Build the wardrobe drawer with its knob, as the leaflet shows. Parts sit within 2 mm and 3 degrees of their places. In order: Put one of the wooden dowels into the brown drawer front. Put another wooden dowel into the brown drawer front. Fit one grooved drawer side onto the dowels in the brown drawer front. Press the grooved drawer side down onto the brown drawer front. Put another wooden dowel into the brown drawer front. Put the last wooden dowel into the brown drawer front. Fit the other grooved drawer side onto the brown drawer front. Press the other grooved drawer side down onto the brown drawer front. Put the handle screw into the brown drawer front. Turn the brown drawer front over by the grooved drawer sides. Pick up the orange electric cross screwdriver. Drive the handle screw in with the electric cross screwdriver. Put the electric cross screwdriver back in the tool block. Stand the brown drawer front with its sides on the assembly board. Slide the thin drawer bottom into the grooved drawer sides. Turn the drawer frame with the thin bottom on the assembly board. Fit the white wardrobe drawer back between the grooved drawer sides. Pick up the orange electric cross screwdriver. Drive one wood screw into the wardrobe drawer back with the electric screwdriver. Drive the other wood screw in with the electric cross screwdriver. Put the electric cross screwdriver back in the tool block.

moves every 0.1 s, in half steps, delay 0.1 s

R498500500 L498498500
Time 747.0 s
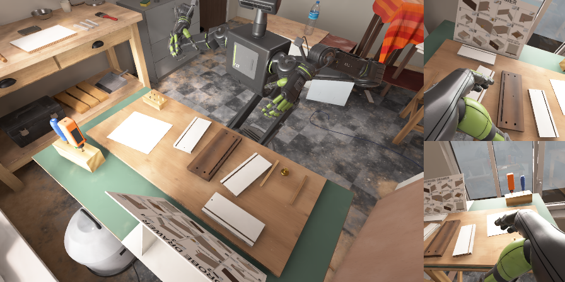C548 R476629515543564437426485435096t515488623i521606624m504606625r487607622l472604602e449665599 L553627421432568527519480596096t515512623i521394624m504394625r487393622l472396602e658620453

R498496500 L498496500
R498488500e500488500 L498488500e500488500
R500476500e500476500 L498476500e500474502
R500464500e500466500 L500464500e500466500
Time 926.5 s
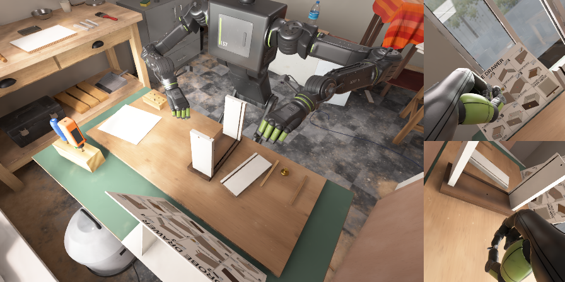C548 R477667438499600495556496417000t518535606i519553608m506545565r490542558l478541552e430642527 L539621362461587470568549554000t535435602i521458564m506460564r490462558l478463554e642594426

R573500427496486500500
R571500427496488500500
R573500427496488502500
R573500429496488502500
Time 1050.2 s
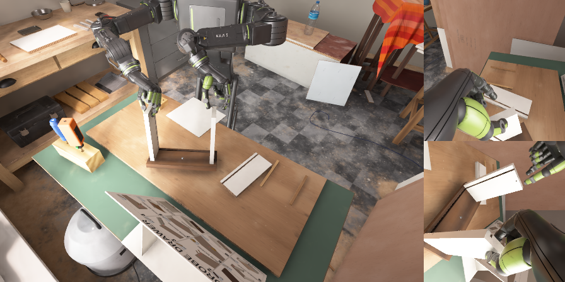C548 R451632408492577437599501489001t515536623i516559625m507545562r490543556l478542551e391603503 L508621404496584445400499506022t515479625i515427625m506457574r490460566l478461560e556579455

R502512540482500502500
R504512538484500500500
R504512534484500500500t506536481
R504510528486500502500
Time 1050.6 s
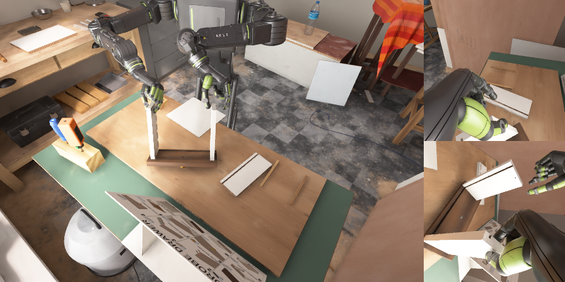C548 R451634415492569428599500489001t514536623i516559624m507545562r490543556l478542551e386606510 L508621404496584445400499506022t515479625i515427625m506457574r490460566l478461560e556579455

R506508526488500502500
R506508526488500502500
R506508526488500502500t506537480
R506508522490500502500
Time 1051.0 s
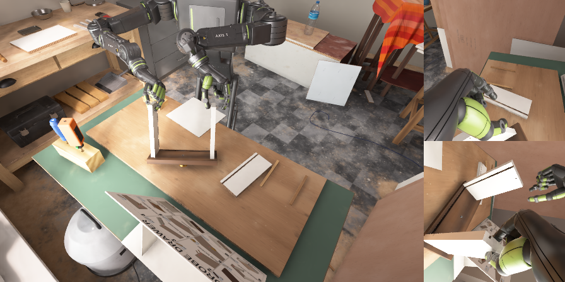C548 R451636421491562422599499489001t515536624i516558624m507545562r490543556l478542551e382609516 L507621404496584445400499506022t515479625i515427625m506457574r490460566l478461560e555579455

R506506518492500502500e494504512
R506504514494500500500
R506502510
hold
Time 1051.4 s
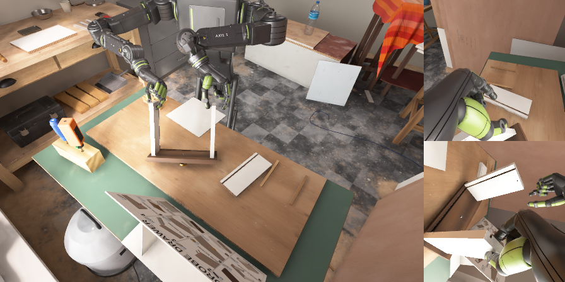C548 R451638424491556418599499488001t515535624i516558624m507545562r490543556l478542551e380611520 L507621404496584445400499506022t515479625i515427625m506457574r490460566l478461560e555579455

hold
hold
R504500502500498500500t502521492i504479491
Rt500501500i500499500
Rt500498500i500502500
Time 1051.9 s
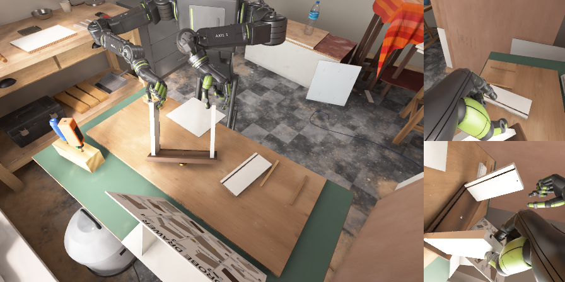C548 R451638425491556417599499489002t515535624i516558624m507545562r490543556l478542551e380611520 L507621404496584445400499506022t515479625i515427625m506457574r490460566l478461560e555579455

Rt501497500i500504500
Rt501489499i500511500m500500502r500499502l500499501
Rt501486500i500514501m500497504r500497503l501498505
Rt500489500i499508501m500498508r500498506l500499503
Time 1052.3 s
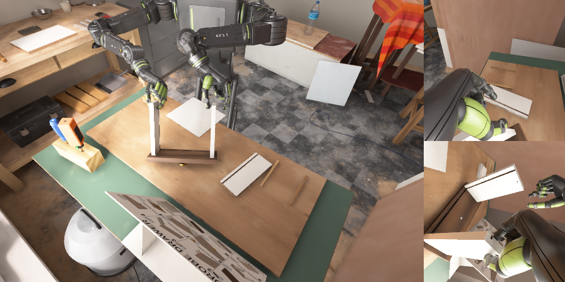C548 R452638425492556417599499489010t515530624i516563625m507545563r490542556l478542551e380611520 L508621404496584445400499506022t515479625i515427625m506457574r490460566l478461560e555579455

Rt499497500m500498508r500499504l501498503
R502496506m500500506r500500503l501498503
R504492510t500502500m499501504r500500502
R504486518m500500502r500500502l500500502
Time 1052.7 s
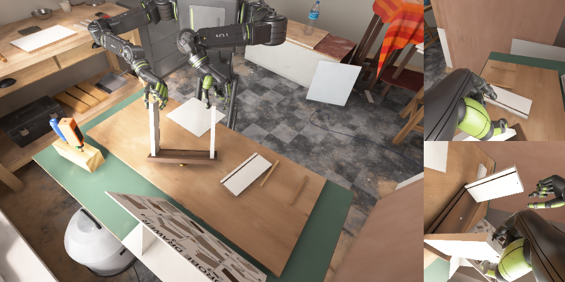C548 R452638425492556417599499489022t515520624i515572626m507543572r490540562l479539556e380611520 L508621404496584445400499506022t515479625i515427625m506457574r490460566l478461560e555579455

R506480528m500501502r500500502
R508476534i500501500r500500502l500500501
R506474534r500500502l500500501
R506478530l500500501
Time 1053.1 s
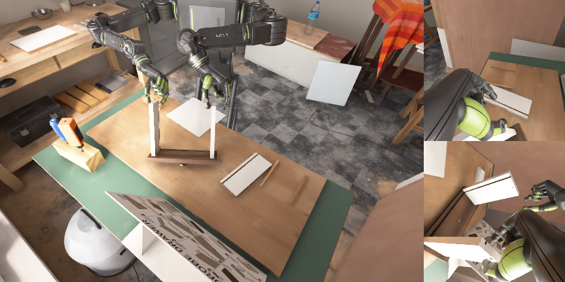C548 R452634431492556417599499489022t515521624i515572626m507544574r490540565l479538558e378609524 L508621404496584445400499506022t515479625i515427625m506457574r490460566l478461560e555579455

R504484522l500501501
R504490512i500499500
hold
hold
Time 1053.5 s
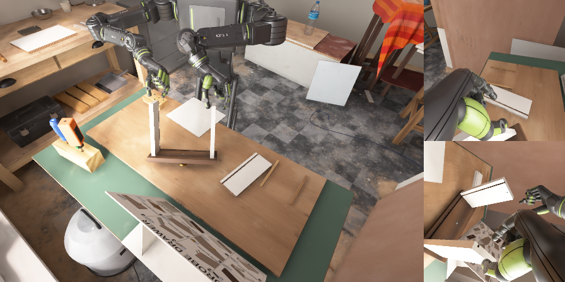C548 R453631435492556417599499489022t515521624i515573626m507544574r490540566l478539559e377608526 L508621404496584445400499506022t515479625i515427625m506457574r490460566l478461560e555579455

R502498502
hold
R504498502
R506498502
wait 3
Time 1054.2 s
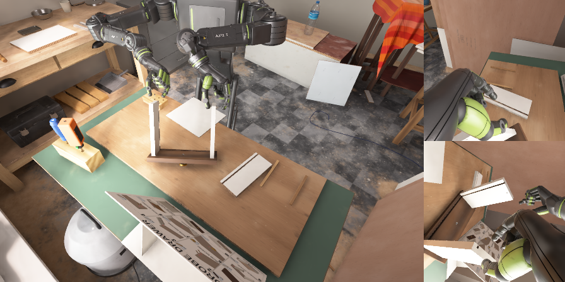C548 R453631435492556417599499489022t515521624i515572626m507544574r490540566l478539559e377609525 L508621404496584445400499506022t515479625i515427625m506457574r490460566l478461560e555579455

R502488502 L502488502
R502476502 L502478502e500482504
R502464502 L502464502e500470508
R502456502 L504456502e498470508
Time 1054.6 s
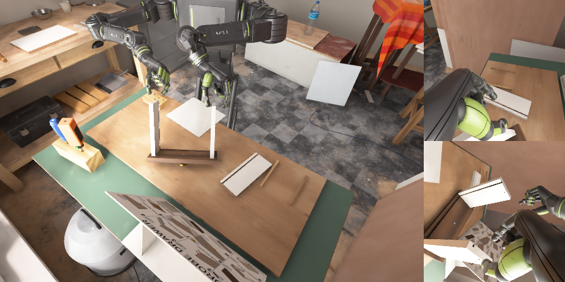C548 R453628435492556417599499489022t515521624i515572626m507544574r490540566l478539559e377607525 L508618404496584445400499506022t515479625i515427625m506457574r490460566l478461560e555577455

R502462502 L502464502e498476508
R504472502 L502474502e498482506
R502486502 L502486502
R502494502
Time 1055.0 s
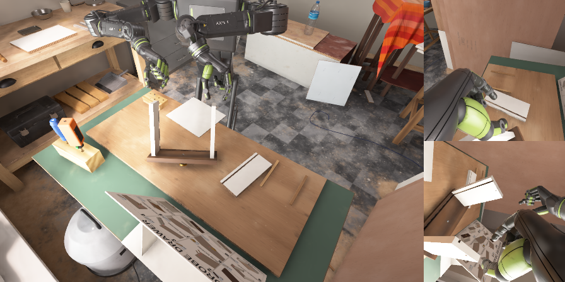C548 R453622435492556417599499489022t515521624i515572626m507544574r490540566l478539559e377604524 L508611404496583445400499506022t515479625i515427625m506457574r490460566l478461560e555572457

hold
hold
B499501497
B495506488
B489513475
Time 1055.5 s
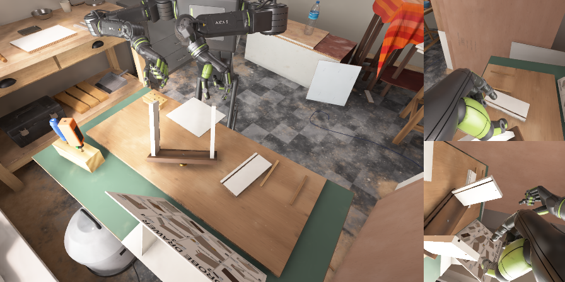C548 R452622436491556418599499489022t515521624i515572626m507544574r490540566l478539559e377604525 L507611404496584445400499507022t515479625i515427625m506457574r490460566l478461560e555571457

B483520462
B478526450
B475531441
B473534434
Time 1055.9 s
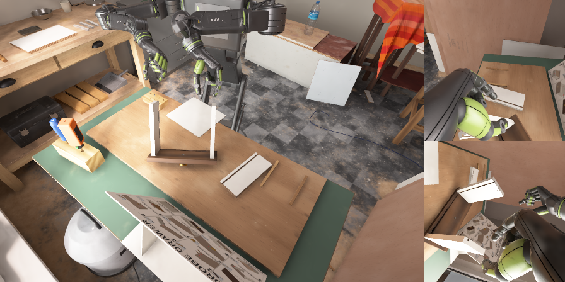C548 R449621449480556419597499476022t515521624i515572626m507544574r490540566l478539559e384604544 L499611411489584446402499520022t515479625i515427625m506457574r490460566l478461560e554571457

B470537429
B469539426
B470539426
B471537429
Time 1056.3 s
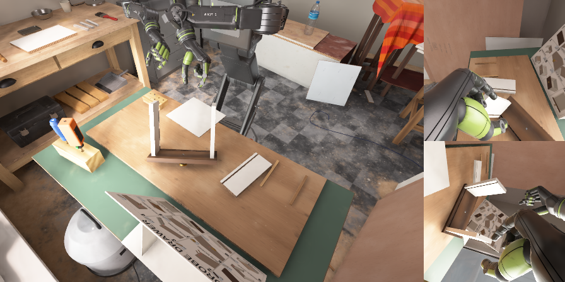C548 R447621472463556426589499455022t515521624i515572626m507544574r490540566l478539559e403604578 L487611424477584450409499541022t515479625i515427625m506457574r490460566l478461560e550571457

R502498498 B473534434
B475531441
B479526450
B483520461
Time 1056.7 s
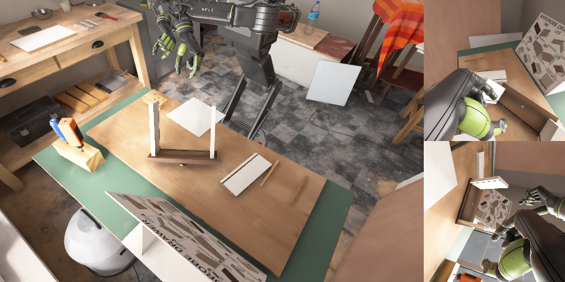C548 R449621492450556434579499439022t515521624i515572626m507544574r490540566l478539559e428604606 L479611437468584455418499557022t515479625i515427625m506457574r490460566l478461560e547572457

B489514473
B494507487
hold
L498498502
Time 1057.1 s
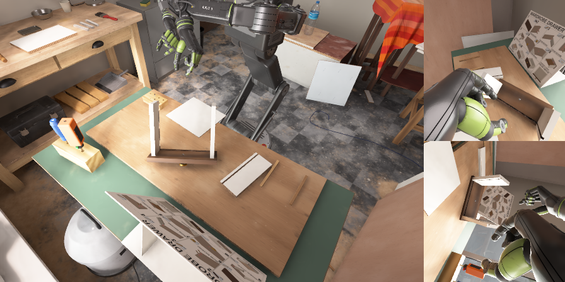C548 R451621499445556438575499433021t515521624i515572626m507544574r490540566l478539559e441604616 L477611441465584458422499563022t515479625i515427625m506457574r490460566l478461560e546572458

hold
hold
hold
hold
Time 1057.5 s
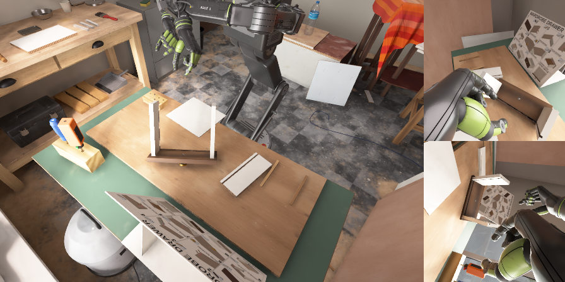C548 R450621499445556438575499433022t515521624i515572626m507544574r490540566l478539559e440604616 L476611442465584458422499563022t515479625i515427625m506457574r490460566l478461560e546571457

hold
hold
hold
hold
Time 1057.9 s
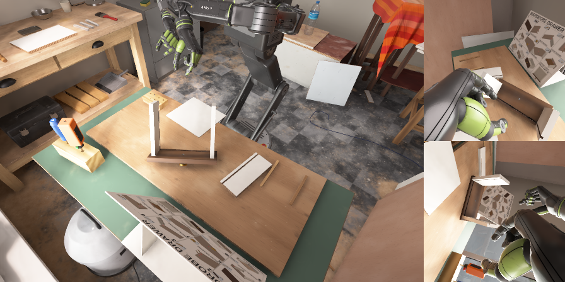C548 R450621499445556438575499433022t515521624i515572626m507544574r490540566l478539559e440604616 L477611442465584458422499563022t515479625i515427625m506457574r490460566l478461560e546571457

Rt500498501i500502500m500500501
Rt500491502i501511502m499501513r499500504l501499501
Rt500479502i502521502m498511534r499500526l501498516
Rt500472499i503524499m497541546r497530552l499512540
Rt500476497i502521496m498555535r498562549l494544546
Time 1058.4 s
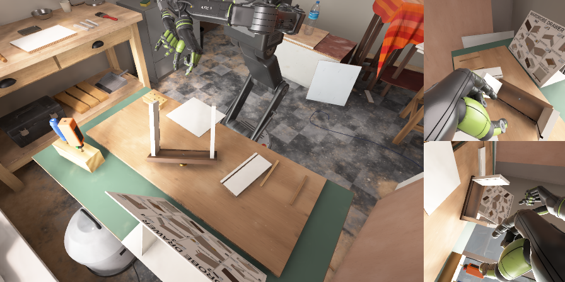C548 R451621499445556438575499434047t515507627i516589628m505548600r490538583l480536569e440604616 L477611442465584458422499563022t515479625i515427625m506457574r490460566l478461560e546571457

Ri504512497m500547516r498563527l492564525
Rm500527502r500533505l495549504
Rr500515498
Rt500501500i501499500m500500499r500504499l500505498
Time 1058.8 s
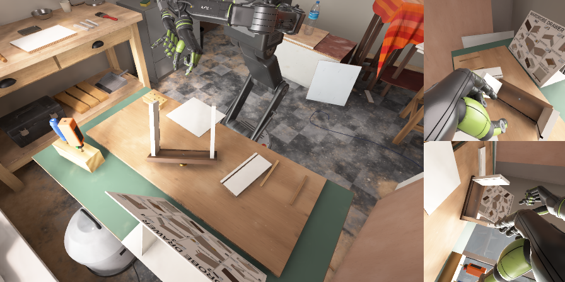C548 R450621499445556438575499433096t515488623i520604625m504602626r487600623l472595606e440604616 L477611442465584458422499563022t515479625i515427625m506457574r490460566l478461560e546571457

R508502500502500504500t500511501i500488501m500488500r500492499l500492504 L510494494498502500500
R514508500504498508500t500516501i500486501m500487500r500490499l500490504 L520486486498508498500e522482492
R526520498506494514500t500515501i500488500m500487500r500490499l500489503 L534476474494516496500e542474483
R538532498510492520500t500513500i500490500m500488500r500489500l500487501 L550466461492522494500e564476471
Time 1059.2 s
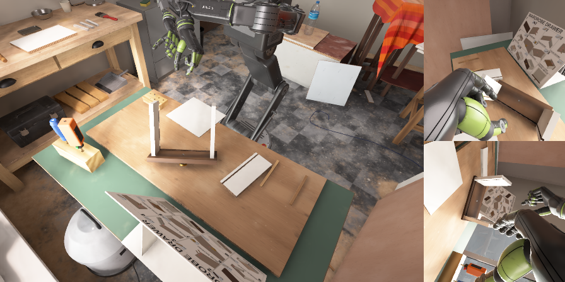C548 R451623499444555438575502434081t515498624i521594626m504595625r487596622l472592608e440604615 L478610440464583458424500565022t515479625i515427625m506457574r490460566l478461560e549570456

R546540499512492526500t500513500i500489500m500488500r500487500 L563460449490526490500e582478467
R550544497514492528500t500513500i500489500m500488500r500488500 L567456445488530490500e592480469
R548544497514492528500t500511500i500489500m500489500r500488500 L567456447488532490500e598484473
R546544499514490528500t500504500i500498500m500499500r500493500l500499500 L565456447488532490500
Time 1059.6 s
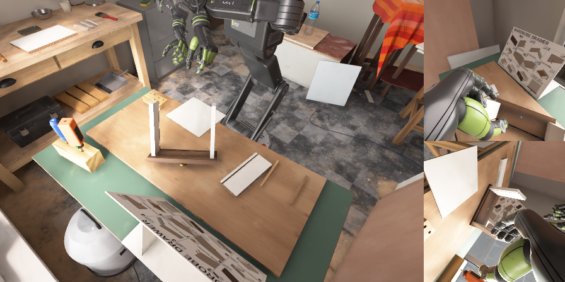C548 R460631499438549439577521440051t515514624i521580626m504580625r488582621l473579609e440607609 L490602430462583459439510578022t515479625i515427625m506457574r490460566l478461560e566565450

R546546501514490528500t501518496i500490498m500495499r500494500l500496500 L559464453488530490500
R548546501514490530500t500503500i500496500m500499500 L552476463488530490500
R548546501514490530500t501517496i500488498m500493499 L544488473488530490500
R546546501514490528500t500495502i500502501m500501501 L538496480486530490500
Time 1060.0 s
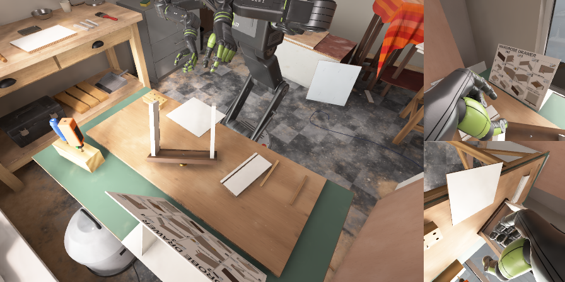C548 R471642498432540438573547450030t515527623i521571625m504573625r488573622l472575609e441613595 L504594418458583462463523590022t515479625i515427625m506457574r490460566l478461560e592566445

R544546501514492528500t500493501m500500501 L534502484486530490500
R546544501514492528500 L534504486488532490500e570522501
R546544501514490528500 L534504486488532490500
R546546503512490528500 L534504486488530490500
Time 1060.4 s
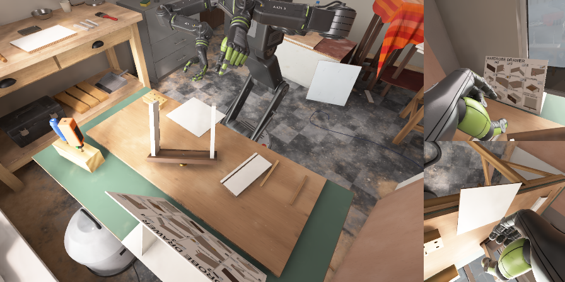C548 R479651498429532438565564459035t515523624i521572626m504573626r488573622l472575609e443617585 L511595415456582464485533593022t515479625i515427625m506457574r490460566l478461560e604570445

R544546503512490528500 L532502488488530490500
R544546503514492528500 L532502488488530490500
R544546503514492528500e537520432 L532504486488530492500
R544544503514490528500 L532504486488532490500
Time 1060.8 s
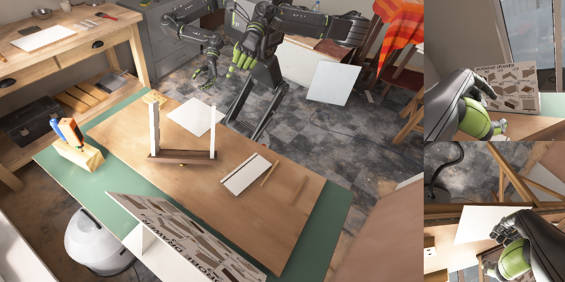C548 R490663497427521435549582472036t515521624i521572626m504573626r488573622l472575609e451624568 L519597411455583467512542590022t515479625i515427625m506457574r490460566l478461560e622579447

R544544501514490528500 L532504486488532490500
R544546503514490528500 L532502486488530490500
R542546503514490528500 L528508492488530490500
R542546503514492528500 L522516498488532490500
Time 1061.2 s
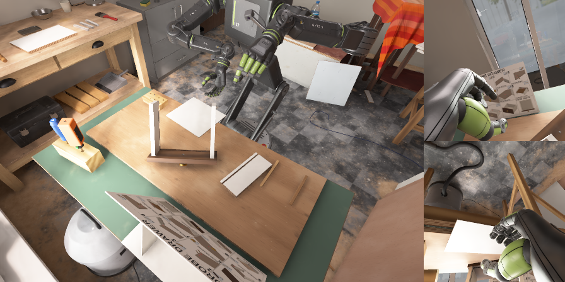C548 R499671497429513431534593483036t515521624i521572626m504573626r488573622l472575609e459628558 L525598408454584471534547582022t515479625i515427625m506457574r490460566l478461560e631586451

R544544503512492528500 L516530506488532490500
R544544503512490528500e560542473 L508542516488530492500
R536540498512490526500e554550493 L504550524486530492500
R524536494512492522500e544546501 L502552526486532490500
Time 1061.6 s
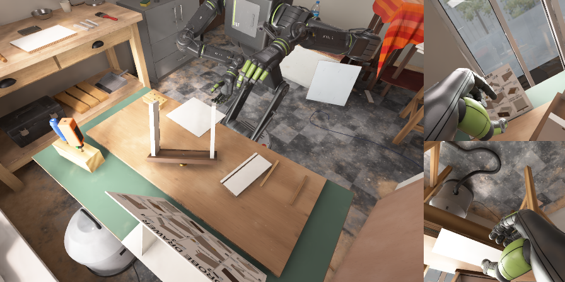C548 R510682496432503427510599495036t515521624i521572626m504573626r488573622l472575609e474639550 L529606409454585475558550564022t515479625i515427625m506457574r490460566l478461560e639593455

R508524486508496516500e526534506 L500550526488530490500
R490512478504498508500e510522512 L500548524490528490500
R482504476502498502500e498512516 L500540520492524492500
R482500484e496508514 L500526514494516494500
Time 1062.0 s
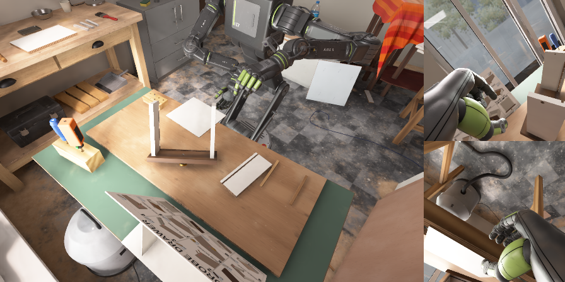C548 R511687493434500425500600500036t515521624i521572626m504573626r488573622l472575609e478643551 L529617414455586477572550547022t515479625i515427625m506457574r490460566l478461560e641596457

R490498492e498506508 L500514510496508498500
R496498498
hold
hold
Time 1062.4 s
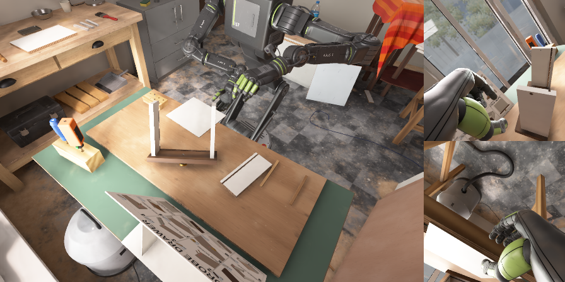C548 R508687490434500425500600500036t515521624i521572626m504573626r488573622l472575609e477645554 L529621415455587478577550540022t515479625i515427625m506457574r490460566l478461560e642597458

L500496502
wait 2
R498498504
hold
R498498504
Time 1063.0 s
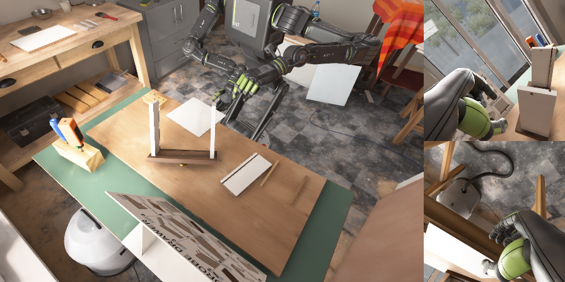C548 R508687490434500425500600500036t515521624i521572626m504573626r488573622l472575609e477645554 L529621415455587478577550540022t515479625i515427625m506457574r490460566l478461560e642596458

hold
hold
R498498498
R494498494e502508506
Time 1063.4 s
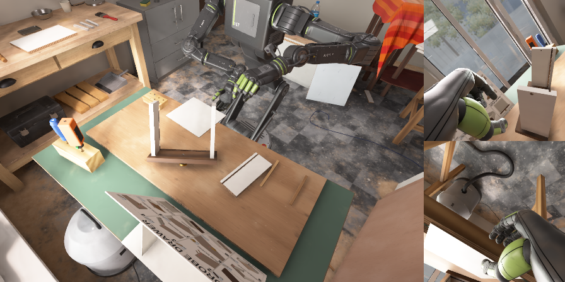C548 R508687490434500425500600500036t515521624i521572626m504573626r488573622l472575609e476645554 L529621415455587478577550540022t515479625i515427625m506457574r490460566l478461560e642596458

R486496486e500512514
R480496482e496506510
R478496480500498500500
R478496478
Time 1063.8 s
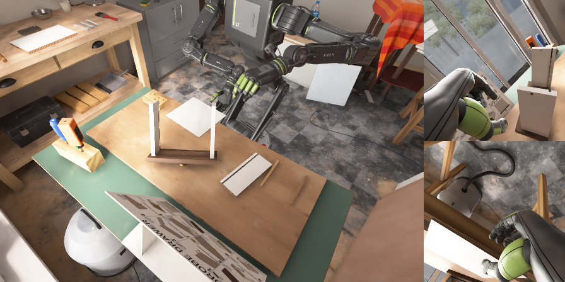C548 R505687487434500425501600500036t515521624i521572626m504573626r488573622l472575609e476646556 L529621415455587478577550540022t515479625i515427625m506457574r490460566l478461560e642596458

R478496478
R480496480
R486496486
R490498492500498500500
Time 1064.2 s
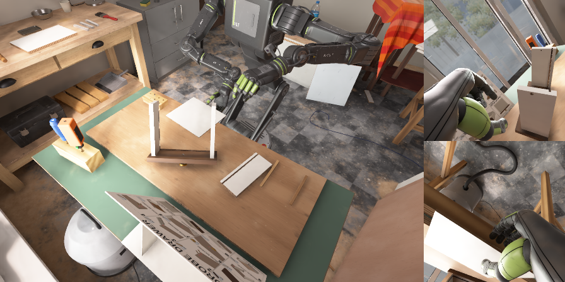C548 R501687482435500424500600500036t515521624i521572626m504573626r488573622l472575609e474644555 L529621415455587478577550540022t515479625i515427625m506457574r490460566l478461560e642597458

hold
hold
hold
Rt500505501i500494500m500494500r500495500l500495500
Rt500505501
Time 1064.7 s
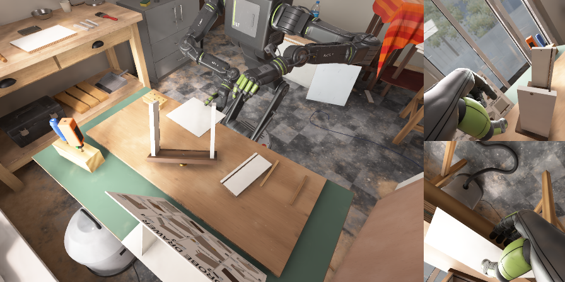C548 R499687480436501424500600500036t515521624i521572626m504573626r488573622l472575609e473643555 L529621415455587478577550540022t515479625i515427625m506457574r490460566l478461560e642597458

Rt500505500i500494500m500494500r500495500l500495500
Rt500507500i500494500m500494500r500495500l500495500
Ri500494500m500494500r500495500l500495500
Rt500505500i500494500m500494500r500495500l500495500
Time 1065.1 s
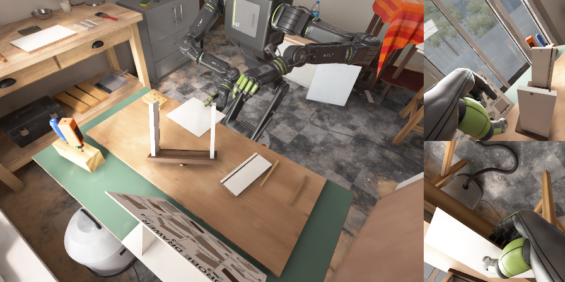C548 R499687480436501424501600500023t515527625i521565626m504565626r488567622l472569609e473643555 L529621415455587478577550540022t515479625i515427625m506457574r490460566l478461560e642597458

Rt500506499i500493499m500494499r500495500l500494500
Rt500506499i500493499m500494499r500495500l500494500
R500496502i500494500m500494500r500495500l500494500
Rt499504500i500496500m500495500r500495500l501494500
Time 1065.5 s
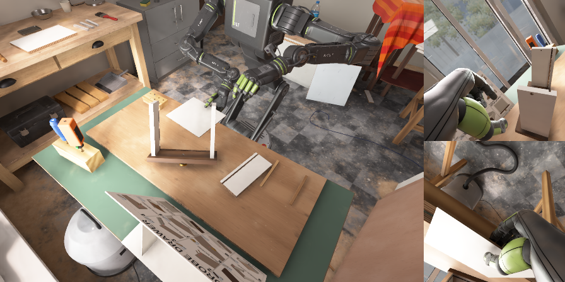C548 R499687480436501424501600500008t516535624i521557625m504558625r488560622l472561609e473643555 L529621415455587478577550540022t515479625i515427625m506457574r490460566l478461560e642597458

Ri500495500m500495500r500495500l501494500
R500498502t500504501i500501500m500499500r500495500l500495500
Rt501508497i500495498m500497498r500492500l500494500
Rt503526487i499486493m501493495
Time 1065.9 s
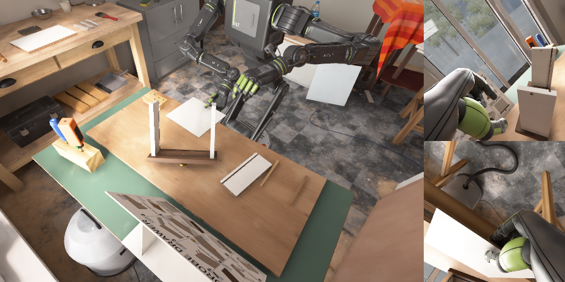C548 R499687480436501424501600500002t515537625i521554626m504554626r487554622l472554610e473643555 L529621415455587478577550540022t515479625i515427625m506457574r490460566l478461560e642597458

Rt506540475i498477488m501487493r501493497l501497499
Rt507543472i498476487r502491496l501497499
Rm501488494
Rr501492496
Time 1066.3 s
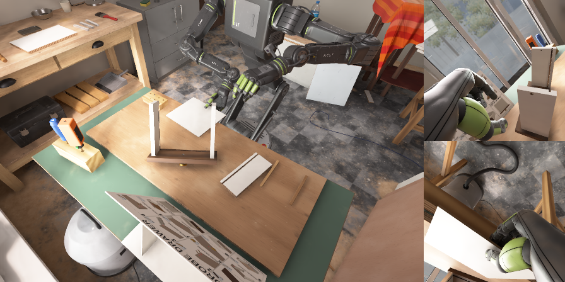C548 R499687480436500423500600501000t515539624i521552625m503552624r487551622l472551609e473643555 L529621415455587478577550540022t515479625i515427625m506457574r490460566l478461560e642597458

R500496502498500498500l502497499
R500494502
R500488502
R500478502
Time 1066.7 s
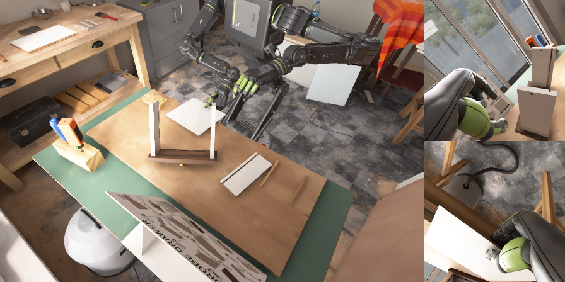C548 R499686480436500423500600500000t515539623i521552625m502551624r486551622l472550609e473643555 L529621415455587478577550540022t515479625i515427625m506457574r490460566l478461560e642597458

R500468502
R500460502
R500452502t505541474i498474486l500499500
R498446502
